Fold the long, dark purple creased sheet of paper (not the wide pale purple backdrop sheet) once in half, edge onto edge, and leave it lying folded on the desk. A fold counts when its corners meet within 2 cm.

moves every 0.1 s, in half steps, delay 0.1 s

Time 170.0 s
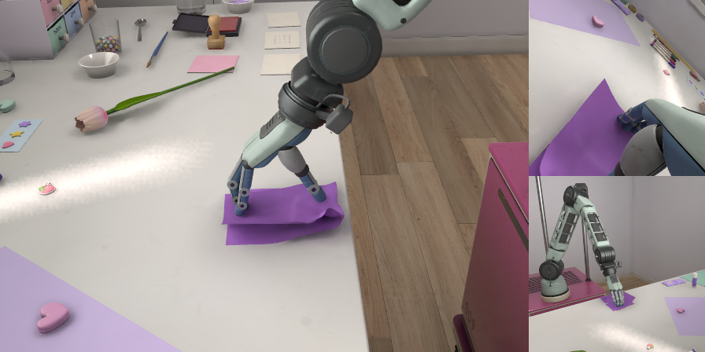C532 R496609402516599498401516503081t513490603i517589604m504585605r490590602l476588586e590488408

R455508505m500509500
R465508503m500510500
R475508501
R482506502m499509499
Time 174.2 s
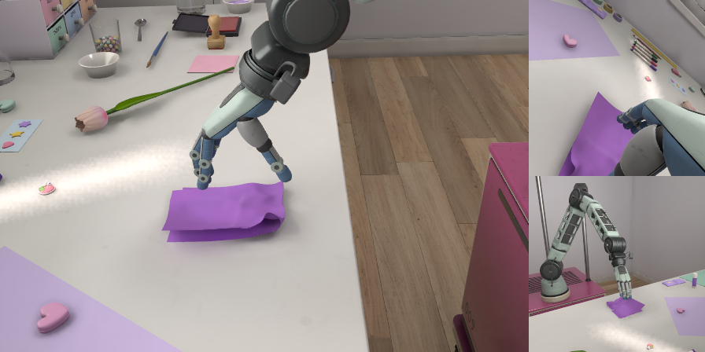C532 R486598396518598495404518521081t513490603i517589604m503590605r490590602l476588586e591492398

R493528499498502490500
R499522501497500492500
R500514500497500494500
hold
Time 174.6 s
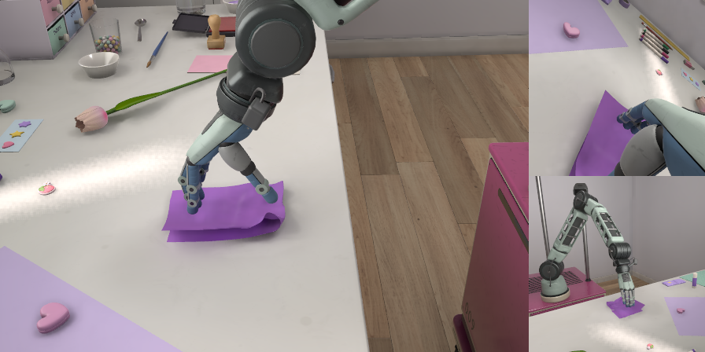C532 R484604395525597493406526521081t513490603i517589604m503590605r490590602l476588586e586495397

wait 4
R501496501
hold
hold
R501498501
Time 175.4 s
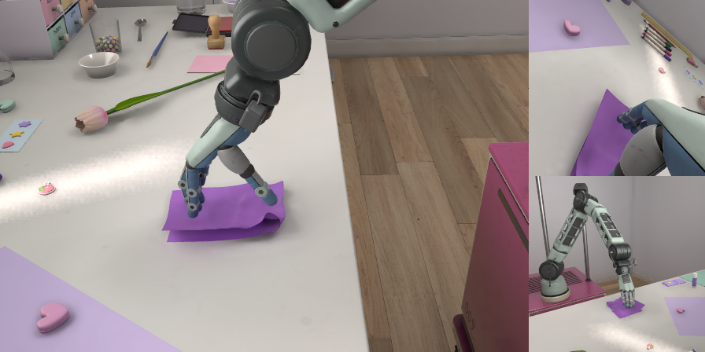C532 R484604395525597492406526522081t513490603i517589604m503590605r490590602l476588586e585495397

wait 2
R500500497501498501500
R497500494502498504500
R498502493502500510500
R500506497503500514500
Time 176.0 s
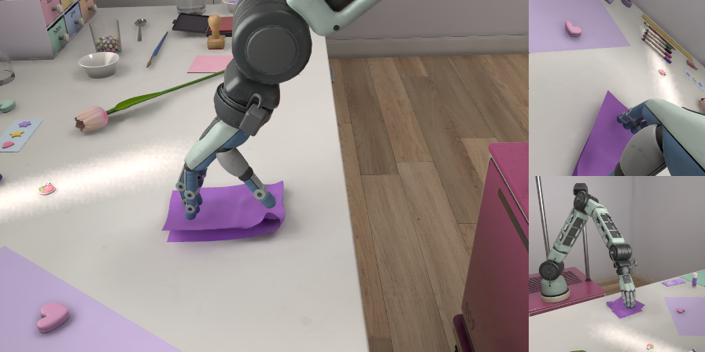C532 R484605394522597493405523521081t513490603i517589604m503590605r490590602l476588586e586495396

R503508500504500517500
R504506498504500517500
R506506497504500517500
R506506500504500517500
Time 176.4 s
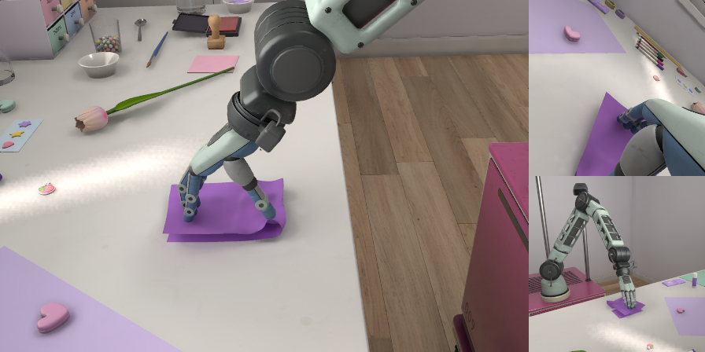C532 R483607394510599496403510522081t513490603i517589604m503590605r490590602l476588586e590496392

R507506498504500517500
R506504500504500517500
R507504498503500514500
R506504500502500513500
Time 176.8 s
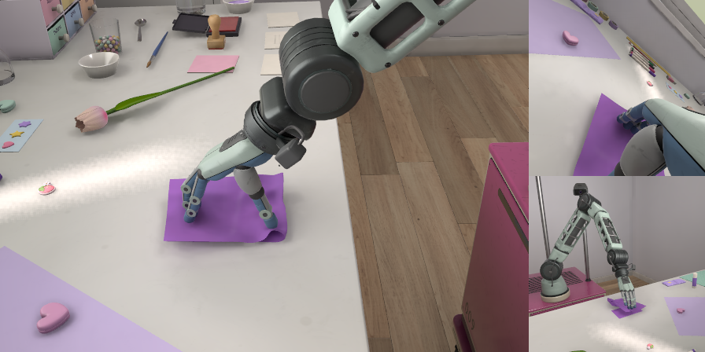C532 R484609394498600499402498522081t513490603i517589604m503590605r490590602l476588586e594497388

R504504498502500510500
R503502500502500507500
R504502498500500506500
R503502500502500504500
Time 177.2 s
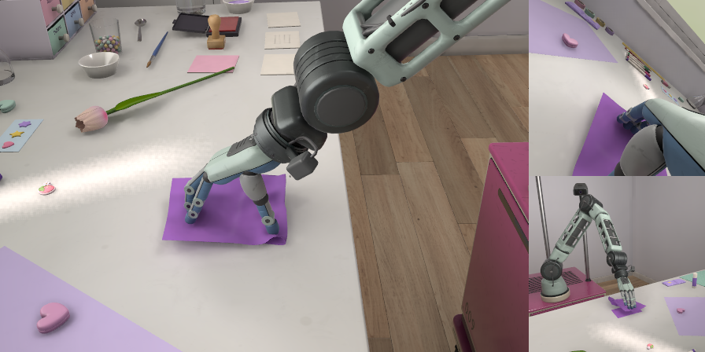C532 R484610393492600500403492521081t513489603i517589604m503590605r490590602l476588586e595499385

R501502501502500504500
R501502499
R503498500500500500500
hold
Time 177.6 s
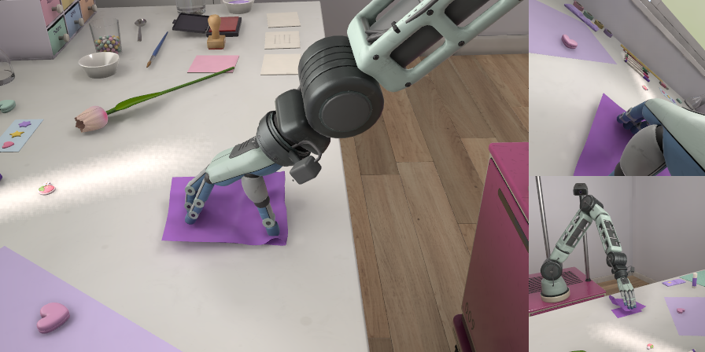C532 R485610393491600501403491522081t512489603i517589604m503590605r490590602l476588586e596499384

hold
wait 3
R500496500500500497500
R499494501498500493500
R497492503497500489500
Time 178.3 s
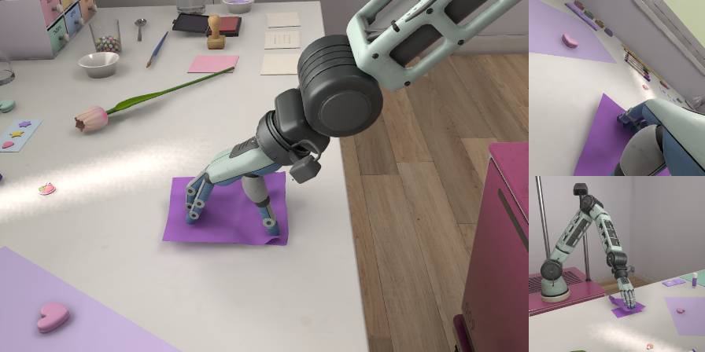C532 R484610393493600501403493521081t513489603i517589604m503590605r490590602l476588586e595499385

R497486503495500485500
R497474503494500480500
R499462504495500476500
R506448511496500480500
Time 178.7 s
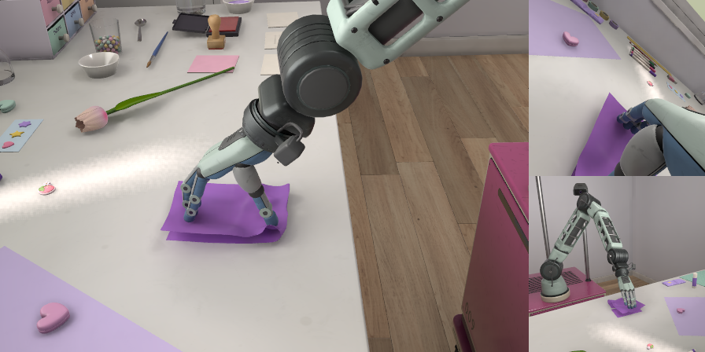C532 R484606394506600497403506522081t513489603i517589604m503590605r490590602l476588586e592495393

R518440516498498487500
R533442520498496493500
R545452525498494496500
R556468525499492499500
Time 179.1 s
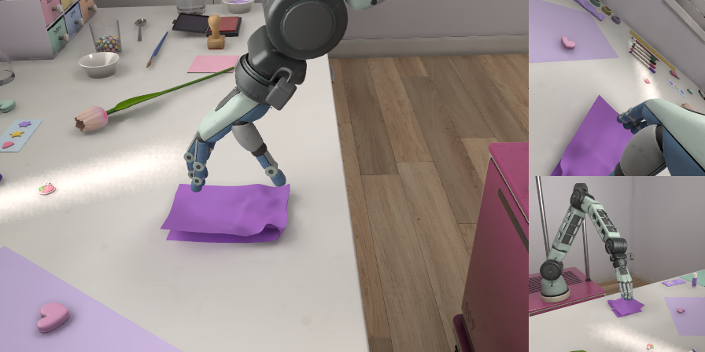C532 R489594397515599495403515519081t513489603i517589604m503590605r490590602l476588586e599488403

R562478524500492500500
R566486526500492500500
R565494527500490500500
R555498523500492500500
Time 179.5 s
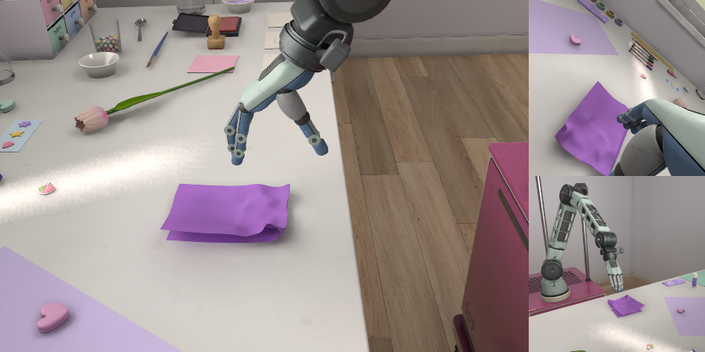C532 R503590402515599496402516513081t513489603i517589604m503590605r490590602l476588586e609481416

R543502518501494499500
R532502513501494499500
R522500509
hold
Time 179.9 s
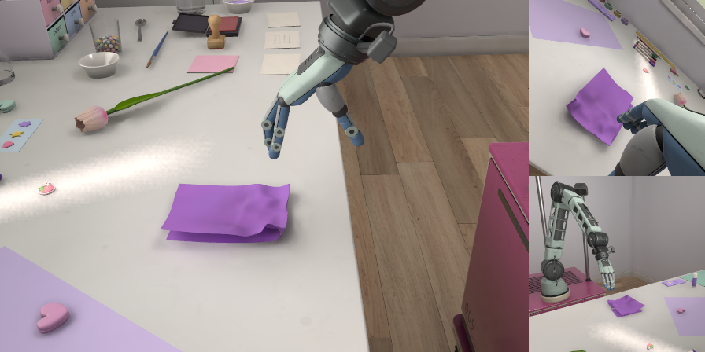C532 R511591406516599497402516508081t513489603i517589604m503590605r490590602l476588586e614479423

hold
hold
R498498496500504500500
R493498490500508497500
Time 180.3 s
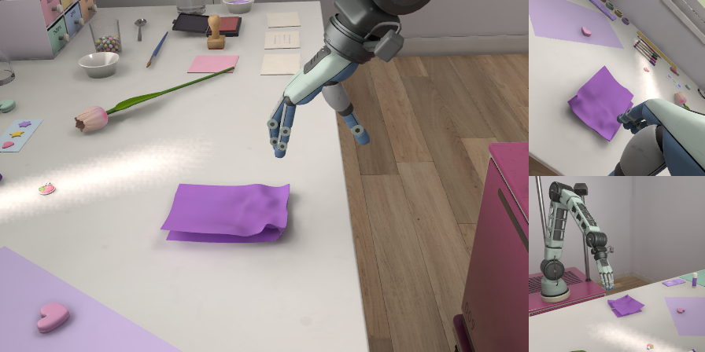C532 R512591406516599496402516509081t513489603i517589604m503590605r490590602l476588586e614479422

R485498484500514497500
R481500480500520497500
R470500470500526497500e487528417
R460500466498532496500
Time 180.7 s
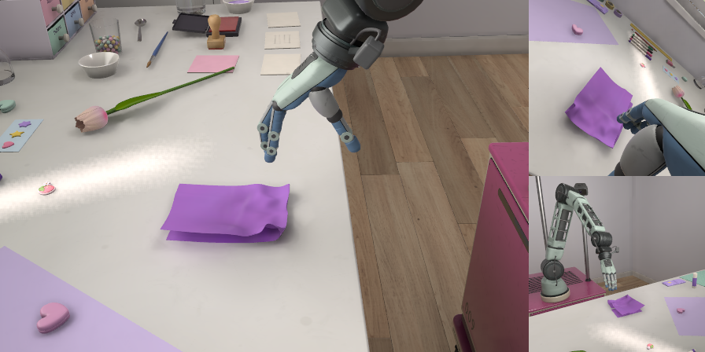C532 R507591401518598494405519523081t513489603i517589604m503590605r490590602l476588586e611483410

R452500467498530496500
R448500474498522496500
R443504480497512494500
R440512488497504494500
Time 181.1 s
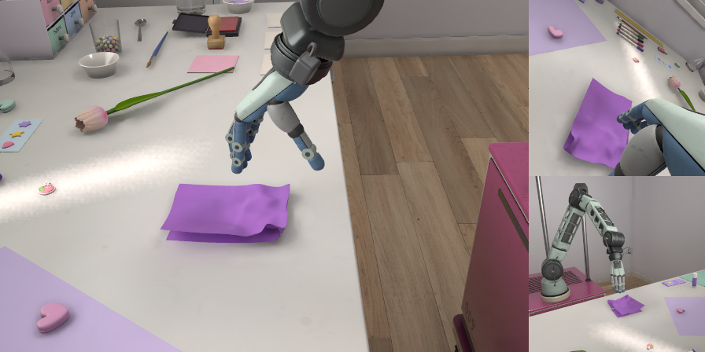C532 R495592395520597489411523539081t513489603i517589604m503590605r490590602l476588586e602491396

R443520494498500496500
R450526495498500496500
R465532497
R482536499
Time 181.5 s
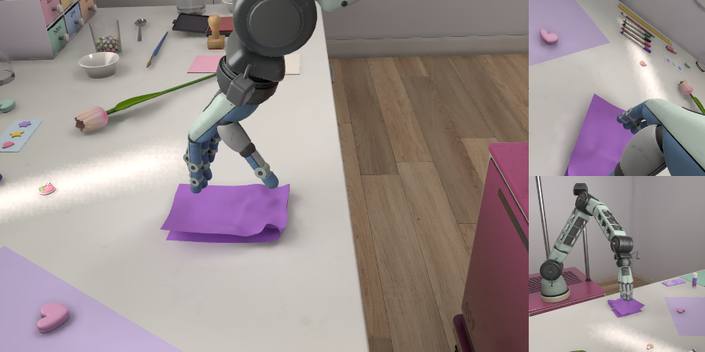C532 R484598394524596488412527539081t513489603i517589604m503590605r490590602l476588586e589496392

R492534500
R497528500
R500518500
R501510501
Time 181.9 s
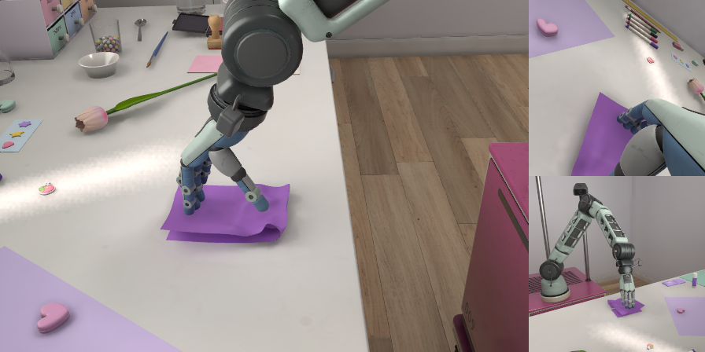C532 R482605394523596488412526539081t513489603i517589604m503590605r490590602l476588586e586499390

R503504500
R503500500
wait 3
R501500501
hold
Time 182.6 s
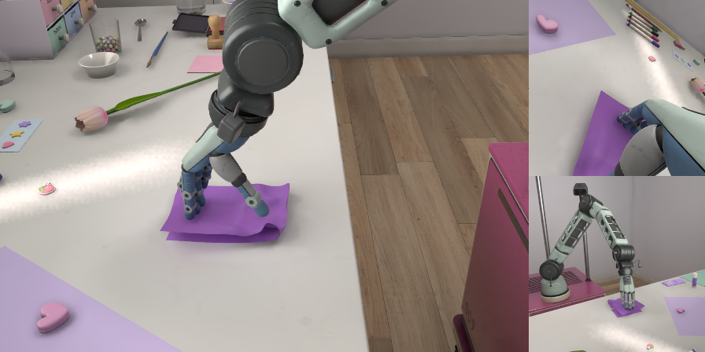C532 R483606394523596488412526539081t513489603i517589604m503590605r490590602l476588586e585499390

R501502501
R503502500
R503502500
hold
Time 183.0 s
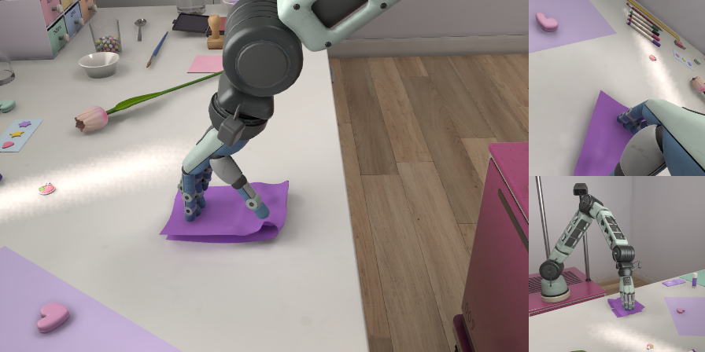C532 R483607394523596488412526539081t513489603i517589604m503590605r490590602l476588586e585499389

R501500501
R501502501
R501498501
hold
